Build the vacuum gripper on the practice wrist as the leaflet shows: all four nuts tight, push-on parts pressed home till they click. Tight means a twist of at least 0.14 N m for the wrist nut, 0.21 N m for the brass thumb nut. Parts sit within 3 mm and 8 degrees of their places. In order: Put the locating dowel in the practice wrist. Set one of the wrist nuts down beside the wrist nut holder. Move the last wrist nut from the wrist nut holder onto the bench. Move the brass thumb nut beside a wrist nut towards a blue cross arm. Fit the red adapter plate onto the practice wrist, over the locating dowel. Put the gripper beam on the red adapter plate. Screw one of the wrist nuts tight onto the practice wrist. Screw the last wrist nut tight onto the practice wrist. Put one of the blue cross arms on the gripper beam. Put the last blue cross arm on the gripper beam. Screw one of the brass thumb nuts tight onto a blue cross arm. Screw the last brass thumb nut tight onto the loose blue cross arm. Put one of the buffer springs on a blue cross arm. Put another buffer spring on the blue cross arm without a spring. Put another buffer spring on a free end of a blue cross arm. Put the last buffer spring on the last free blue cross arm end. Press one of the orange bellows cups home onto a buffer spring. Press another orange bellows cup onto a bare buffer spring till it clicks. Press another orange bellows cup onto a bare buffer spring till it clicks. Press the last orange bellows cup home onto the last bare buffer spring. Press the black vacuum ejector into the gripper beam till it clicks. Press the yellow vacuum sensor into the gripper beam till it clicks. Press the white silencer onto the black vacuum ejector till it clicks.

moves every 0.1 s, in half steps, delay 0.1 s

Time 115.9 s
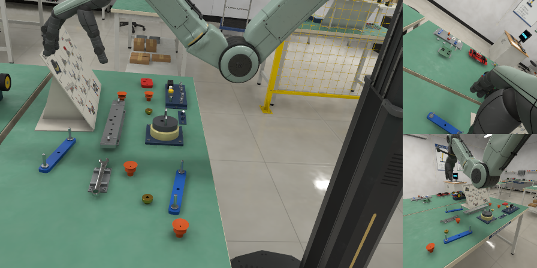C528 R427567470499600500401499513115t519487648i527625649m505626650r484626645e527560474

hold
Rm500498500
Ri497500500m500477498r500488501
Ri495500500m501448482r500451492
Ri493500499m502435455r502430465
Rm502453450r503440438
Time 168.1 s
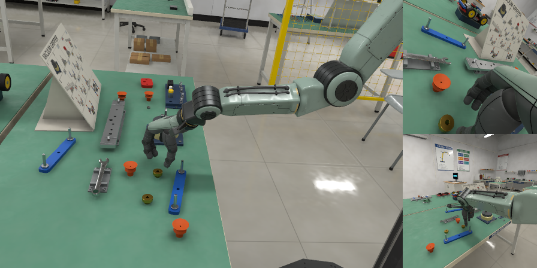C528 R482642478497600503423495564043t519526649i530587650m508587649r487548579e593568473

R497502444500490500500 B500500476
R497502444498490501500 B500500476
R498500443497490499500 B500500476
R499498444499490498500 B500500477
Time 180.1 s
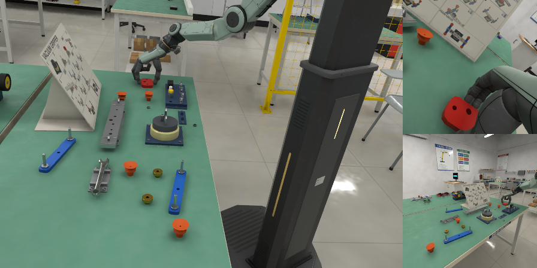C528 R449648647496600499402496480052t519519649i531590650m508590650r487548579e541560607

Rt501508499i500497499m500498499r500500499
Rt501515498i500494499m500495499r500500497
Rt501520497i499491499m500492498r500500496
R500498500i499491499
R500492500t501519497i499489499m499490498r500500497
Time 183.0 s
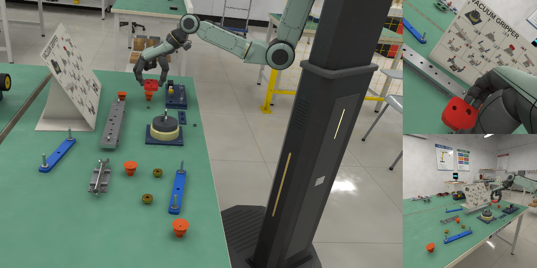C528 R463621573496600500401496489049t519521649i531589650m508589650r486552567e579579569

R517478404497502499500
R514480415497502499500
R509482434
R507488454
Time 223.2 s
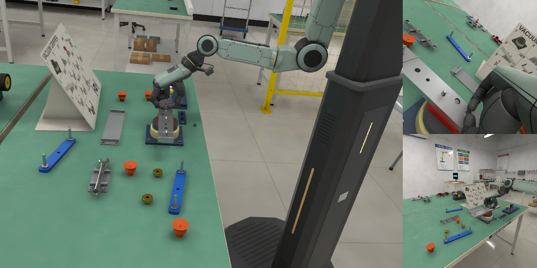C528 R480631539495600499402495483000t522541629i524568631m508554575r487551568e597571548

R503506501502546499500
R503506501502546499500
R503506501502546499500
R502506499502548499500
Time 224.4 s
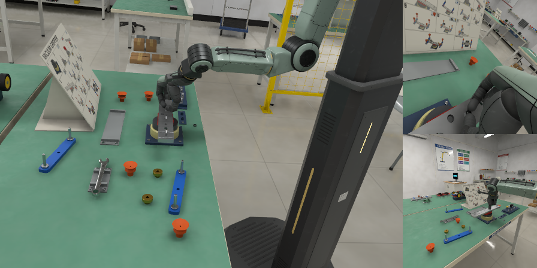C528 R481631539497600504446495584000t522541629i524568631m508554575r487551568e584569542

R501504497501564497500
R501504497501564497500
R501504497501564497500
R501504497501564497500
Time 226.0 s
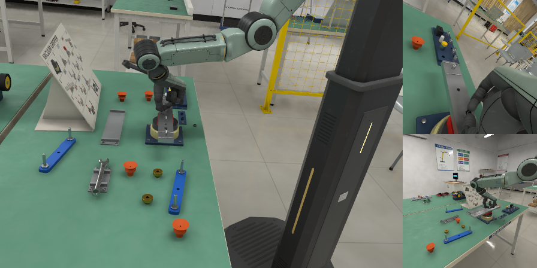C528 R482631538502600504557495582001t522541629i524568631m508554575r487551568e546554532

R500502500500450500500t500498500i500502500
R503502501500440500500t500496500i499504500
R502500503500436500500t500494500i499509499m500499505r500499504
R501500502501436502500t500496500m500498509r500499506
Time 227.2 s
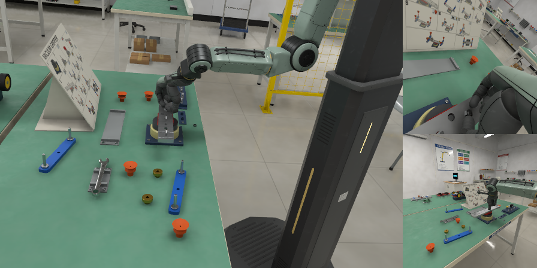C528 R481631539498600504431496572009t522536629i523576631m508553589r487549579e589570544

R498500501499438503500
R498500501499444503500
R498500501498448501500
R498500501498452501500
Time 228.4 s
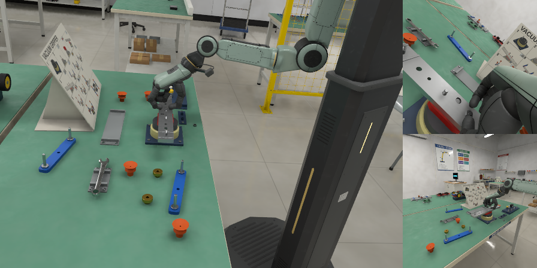C528 R480631539495600499405495469009t522537629i523576631m508553589r487549579e595571548

R497500499500442500500
R497500499499438498500
R500500500499436498500
R500498500500436500500
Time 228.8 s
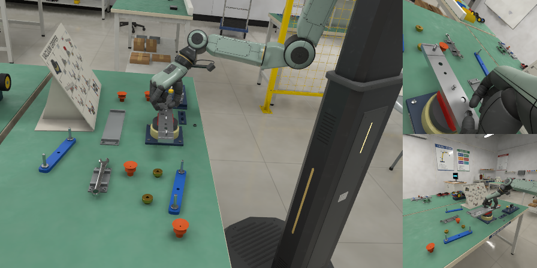C528 R480631538496600497427495431009t522537629i523576631m508553589r487549579e585570550

R499498498499436498500
R499500498501436497500
R499500498501436497500
R501500497501436497500
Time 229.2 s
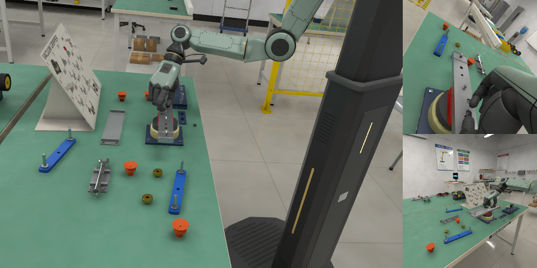C528 R479631538497600496469495405009t522537629i523576631m508553589r487549579e569566554

R502498499501436497500
R502498499501436497500
R502500499502438499500
R502500499502446499500
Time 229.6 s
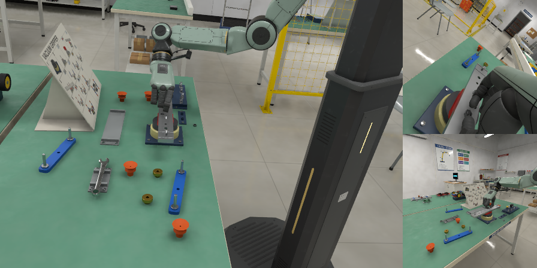C528 R480631538500600495523495403009t522537629i523576631m508553589r487549579e548556556

R502498499501468497500
hold
hold
hold
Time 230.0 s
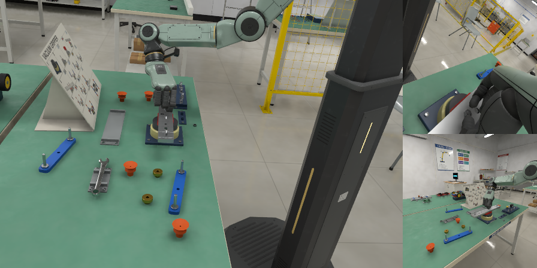C528 R480631537502600495542495410009t522537629i523576631m508553589r487549579e543553555

R500500500
Rt500501500i500498500
Rt500504500i501495500
hold
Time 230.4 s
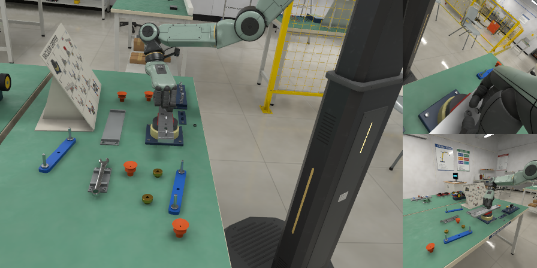C528 R480631537502600495542495409009t522537629i524576631m508553589r487549579e543553555

Ri501495500
Rt500502500i500495500
Rt500502500i500495500
Rt500503500i501495500
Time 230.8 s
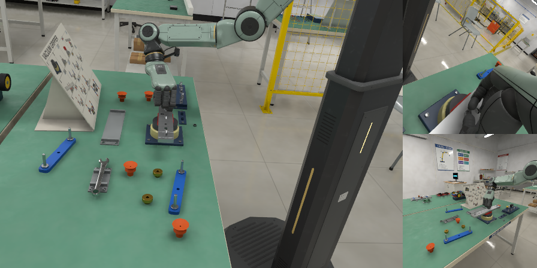C528 R480631537502600496542495409001t523541629i524569631m508553589r487549579e543553555

Rt500504500i500500499
Rt500501499i500498499
Rt500505497i501494496m500500498r500500498
Rt501508495i502490495m500500496r500500496
Rt501510495i502488494
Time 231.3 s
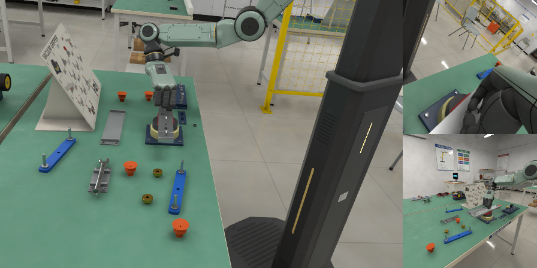C528 R480631537502600496542495409000t522542629i524568631m508553588r487549578e543553555

R501500502500508500500m500500496r500500496
R499500503500532500500t501511495m500500496r500500497
R499502503500554500500m500500496r500500497
R499502503500564500500m500500496r500501497
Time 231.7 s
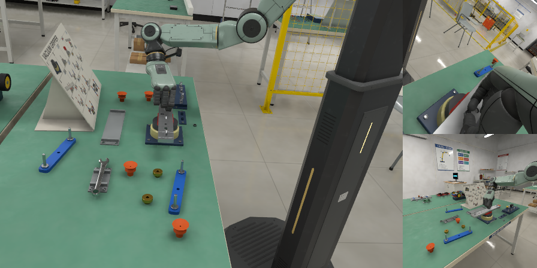C528 R480631537502600495532495405000t522542629i524568631m508553583r487549574e547555556

R499502503500564500500
R499502503501564502500t502511494m500500497r500501497
R499502503501564502500m500500497r500501497
R501502502500564500500
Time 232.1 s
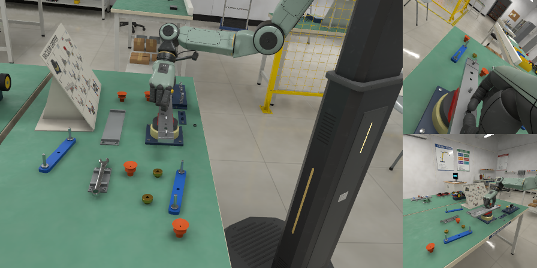C528 R480631538499600496483496401000t522542629i524568631m508553579r487550571e563564555

R501504502500564500500m500501498r500501498
R501504502500564500500
R501504502500564500500
R503504501501564502500
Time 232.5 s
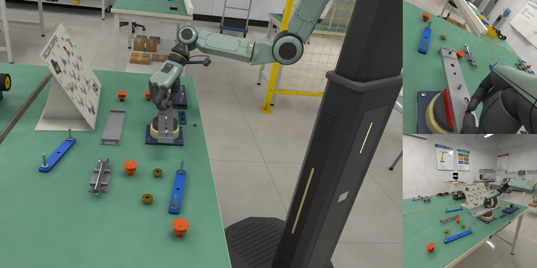C528 R479631538498600496439496421000t522542629i524568631m508554576r487551568e579569552

R503504501501562502500
R503504501500558500500
R503504501500554500500
R502504499501550502500
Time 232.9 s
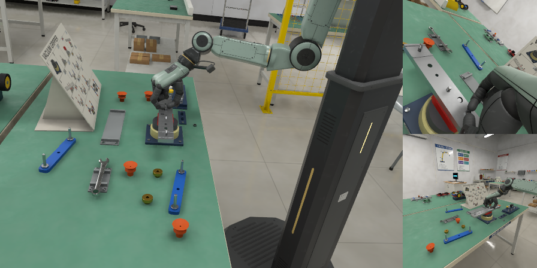C528 R480631539496600498408495462000t522542629i524568631m508554576r487551568e594571548

R502504499503548501500
R502506499502546499500
R502506499500546500500
R502506499500546500500
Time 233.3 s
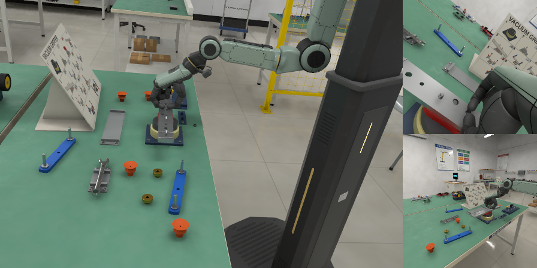C528 R480631539495600500400495493000t522542629i524568631m508554576r487551568e598571548

R502506499502546499500
R502506499502546499500
R502506499502548499500
R502506499502552499500
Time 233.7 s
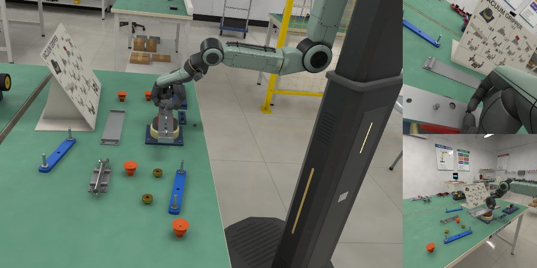C528 R480631539495600501404495528000t522542629i524568631m508554576r487551568e598571547

R502506499500558500500
R502506499499560498500
R502506496501562497500
R502506496501564497500
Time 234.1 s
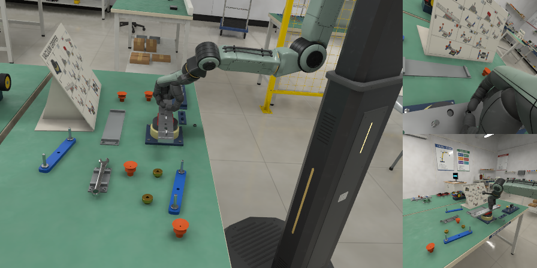C528 R481631539496600503425495565000t522542629i524568631m508554576r487551568e591570545

R501506497501564497500
R501504497501564497500
R501504497501564497500
R501504497501564497500
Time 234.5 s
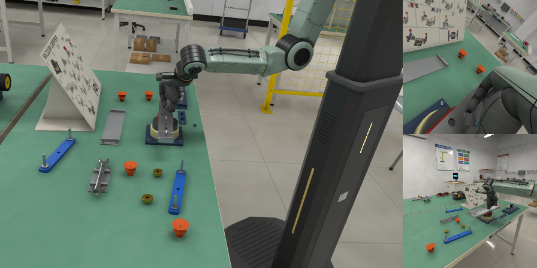C528 R481631539498600504465495593000t523542629i524568631m508554576r487551568e578568539

R500504496501564497500
R500504496501564497500
R498504497501564497500
R498504497501564497500
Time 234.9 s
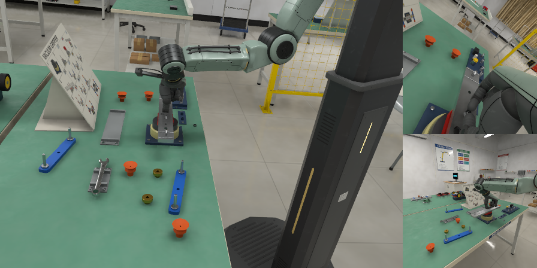C528 R482631539500600505519495598000t522542629i524568631m508554576r487551568e557560533

R498502497501564497500
R499502498499552498500
R499502498499526498500
hold
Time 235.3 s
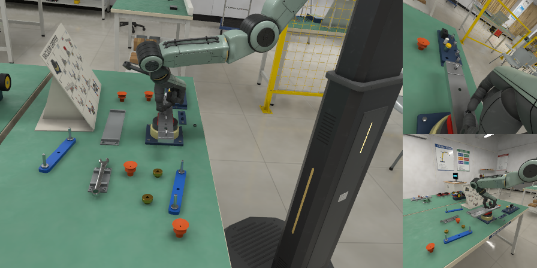C528 R482631538502600504555495583000t522542629i524568631m508554576r487551568e547554532

hold
Rt501509496i502490495r500501500
Rt501504498i501496498r500501500
Rt500499500i500501500r500499500
R500502500500494500500r500499500
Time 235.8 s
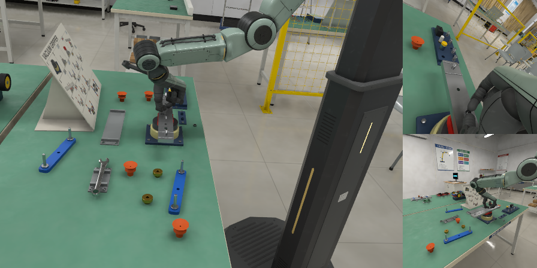C528 R482631538503600504557495582000t522542629i524568631m508554576r487552567e545553531

R498502501500472500500t500498500i500501500
R501502502500450500500t500498500i500502500
R503502501498440501500t500497500i499503500
R501500502499436503500t500494500i499508499m500499503r500499503
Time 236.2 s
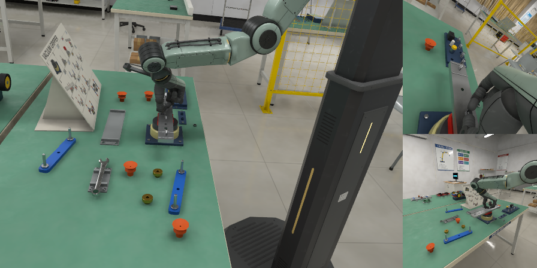C528 R481631538503600504534495594003t522540629i524570631m508554576r487551568e556559532

R499500503501436502500t500496500m500498508r500499506
R499502503501436502500t500499500i500504499m500498509r500499508
R499502503501436502500m499499508r500499507
R501500502499436503500m499500506r500499506
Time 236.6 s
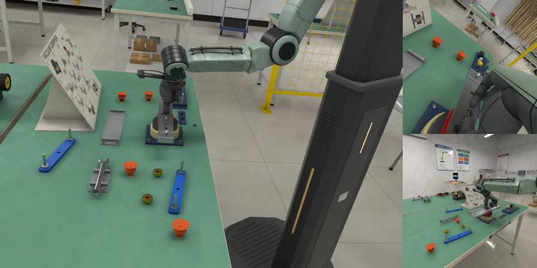C528 R481631539500600505492495600010t522536629i524577630m508552583r487549573e568565536

R501500502499436503500
R499500503499436503500m500501502
R498500501498436501500r500500501
R497502502498436501500
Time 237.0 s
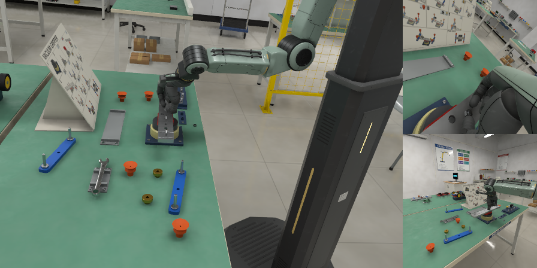C528 R481631539498600504440495580009t522537629i524577630m508552589r487548579e587570543

R497502502499438503500
R498500501499440503500
R500500500499444503500
R498500501497448502500
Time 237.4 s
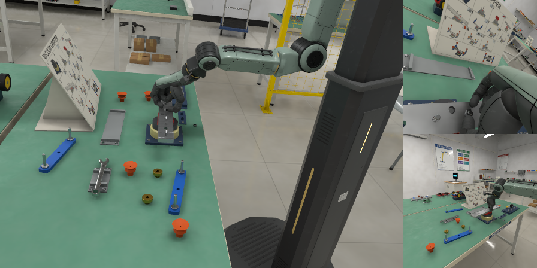C528 R481631539497600503410496544009t522537629i524577630m508553589r487548579e596571547

R497500499497452502500
R497500499498454501500
R498500501498454501500
R498498501498456501500
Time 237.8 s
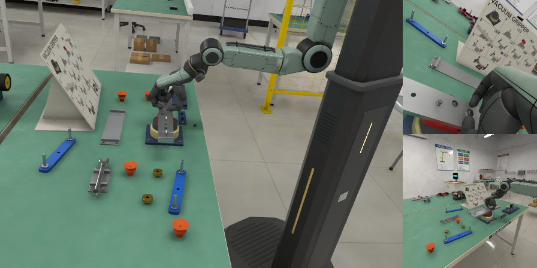C528 R480632539496600501401496512009t522537629i524577630m508553589r487548580e599571547

R497498499498456501500
R497498499498454501500
R498500501498452501500
R500500500500450500500
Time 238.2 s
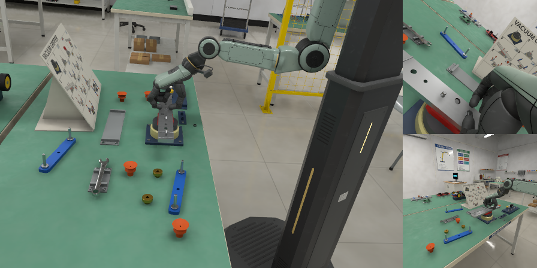C528 R480631539495600499403495478009t522537629i524577630m508553589r487548580e596571548

R497500499500448500500
R497500499500442500500
R499498498500438500500
R499498498499438498500
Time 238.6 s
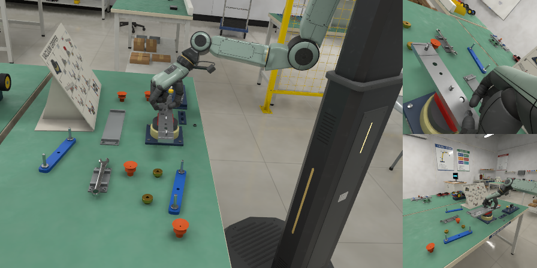C528 R480631539495600498420495441009t522537629i524577630m508553589r487548580e588570549

R498500501499436498500
R500500500499436498500
R499500498499436498500
R499500498501436497500
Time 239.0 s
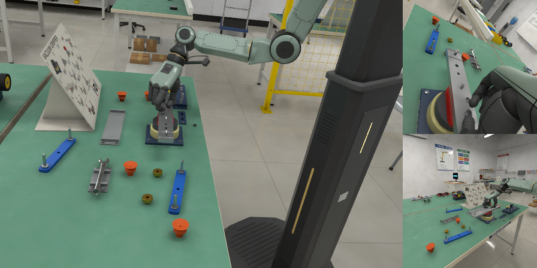C528 R479631538497600496457495410009t522537629i524577630m508553589r487548580e573567553

R501498497501436497500
R502500499501436497500
R502500499501436497500
R502498499501438497500
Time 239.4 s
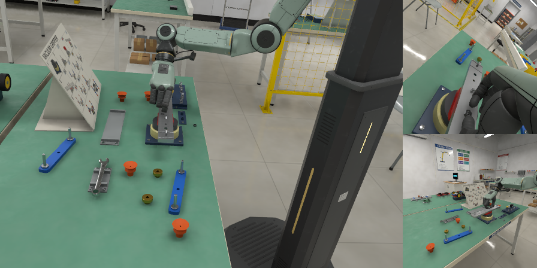C528 R480632538499600495505495400009t522537629i524577630m508553589r487548580e556561556

R502498499502446499500
R502500499502468499500
hold
hold
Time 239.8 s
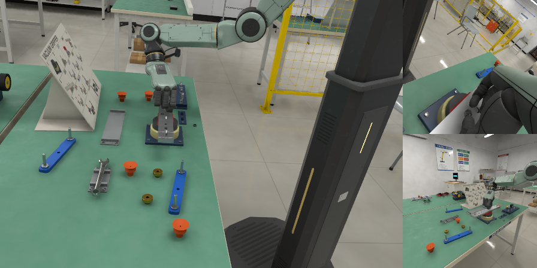C528 R480632537501600495542495409009t522537629i524577630m508553589r487548580e544554555

hold
Rt500501500i500498500
Rt500504500i500496500
Ri500496500
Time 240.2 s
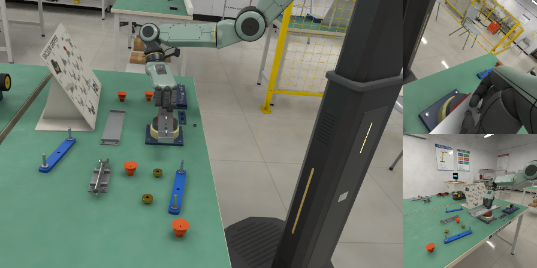C528 R480631537502600496542495409009t522537629i524576630m508553589r487548580e543553555

Ri500496500
Ri501496500
Rt500501500i501495500
Rt500502500i501495500
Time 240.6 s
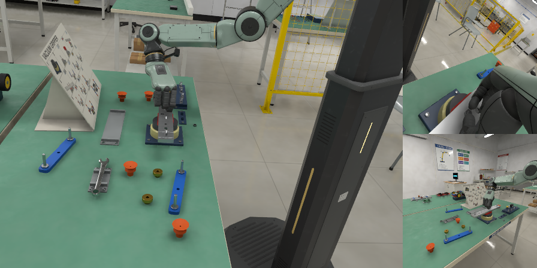C528 R480631537502600496542495409002t523541629i524571630m508553589r487548580e543553555

Rt500503500i500495500
Rt500504500i499500500
Rt500501499i500499499
R500500500t500505497i501494497m500500498r500500498
Rt501508495i502490494m500500496r500500496
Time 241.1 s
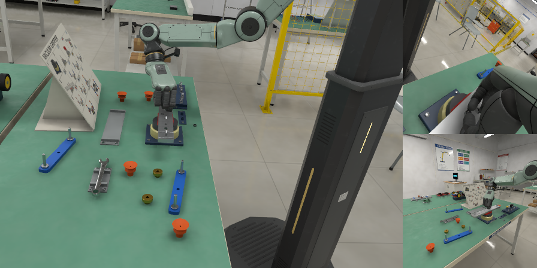C528 R480631537502600496542495409000t522542629i524569631m508553589r487548579e543553555

R500500500500508500500t501510495i502489494
R498500501500532500500t501511495i502488494m500500496r500500496
R499500503500554500500m500500496r500500497
R499500503500564500500m500500496r500500497
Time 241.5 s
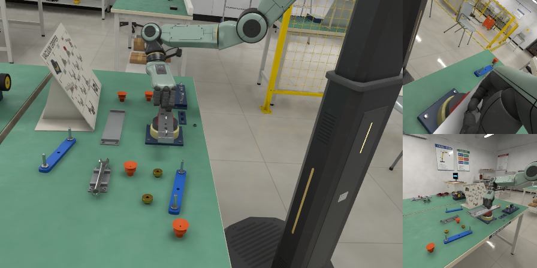C528 R480631537501600496526495404000t522542629i524568631m508553584r487549575e551558556

R499502503500564500500m500500496r500501497
R499502503500564500500
R499502503500564500500m500500496r500501497
R501502502500564500500
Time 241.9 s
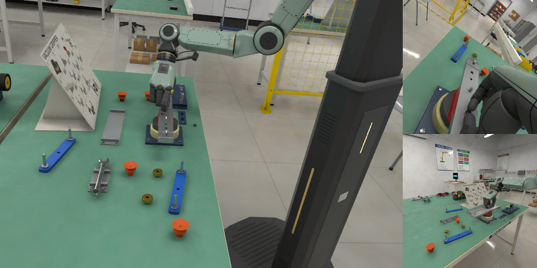C528 R480631538499600496477496403000t522542629i524568631m508553580r487550571e567565554

R501502502501564502500m500501497r500501497
R501504502501564502500
R501504502500564500500
R501504502500564500500r500501499
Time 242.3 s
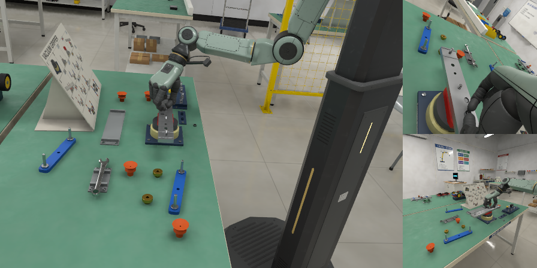C528 R480631539497600497434496425000t522542629i524568631m508554576r487551568e583569551

R501504502501562502500
R503504501501558502500
R502504499500552500500
R502504499500548500500
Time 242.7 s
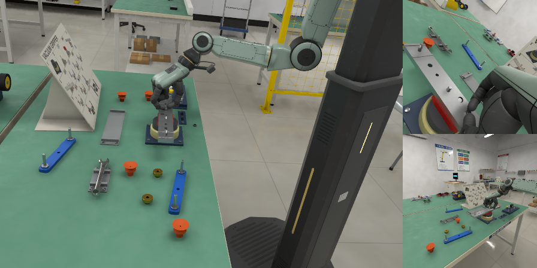C528 R480631539496600498409495458000t522542629i524568631m508554576r487551567e593571548

R502504499502548499500
R502506499502546499500
R502506499502546499500
R502506499502546499500
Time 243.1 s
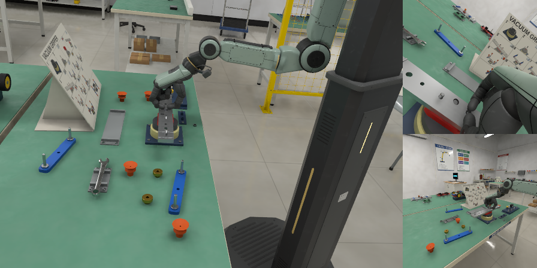C528 R480631539495600499400495493000t522542629i524568631m508554576r487551567e598571548

R502506499502546499500
R502506499502548499500
R502506499502548499500
R502506499502552499500
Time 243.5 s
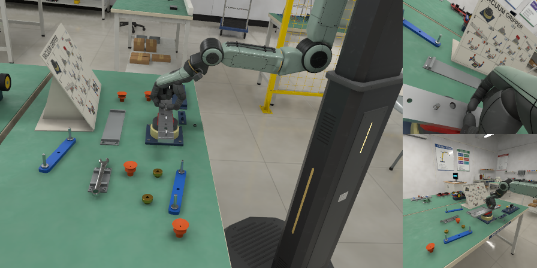C528 R480631539495600501404495529000t522542629i524568631m508554576r487551567e598571547

R502506499502556499500
R502506499502560499500
R502506499502564499500
R502506499501564497500
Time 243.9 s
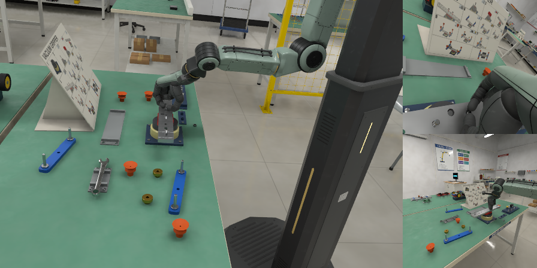C528 R481631539496600503425495566000t522542629i524568631m508554576r487551567e591570545

R502506499501564497500
R501506497501564497500
R501504497501564497500
R501504497501564497500
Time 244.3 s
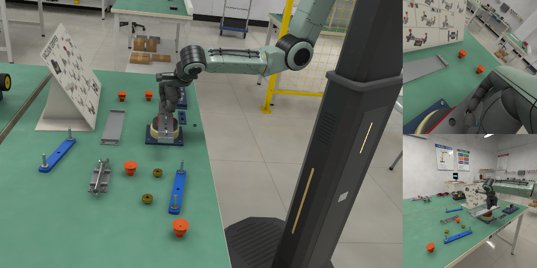C528 R481631539498600504471495595000t522542629i524568631m508554576r487551567e574567538

R501504497501564497500
R501504497501564497500
R501504497501564497500
R499504498501564497500
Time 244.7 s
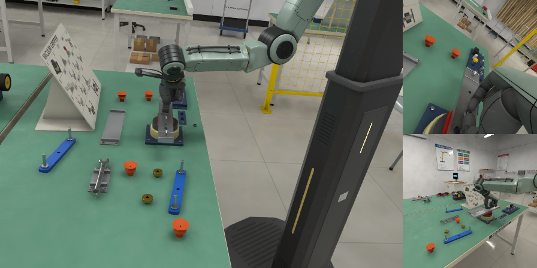C528 R481631539500600505513495599000t522542629i524568631m508554576r487551567e562562534

R499502498499564498500
R499502498499550498500
R499502498501526497500
hold
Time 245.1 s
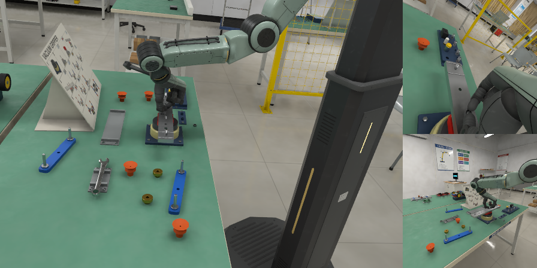C528 R482631538502600504557495582000t522542629i524568631m508554576r487551567e546554531

R500502500499500498500
hold
hold
Rt501506497i502493496
